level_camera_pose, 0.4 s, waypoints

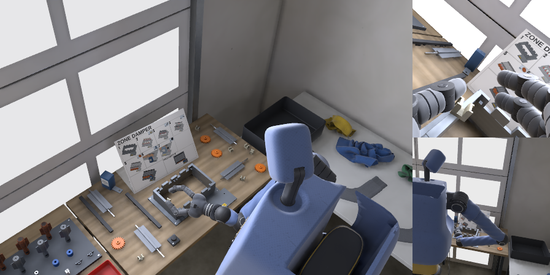R -77 1596 1132, -90 12 41, 29 -54 79, 36, tips 0 -30 176, 15 29 178, -15 29 178. Base. Camera 1736, 4 72 69, 100 -5 0
R481899533410512541529446579036t500500500i500500500m500500500 B500500500

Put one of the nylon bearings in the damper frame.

R480895534406519529503419559036m500501500
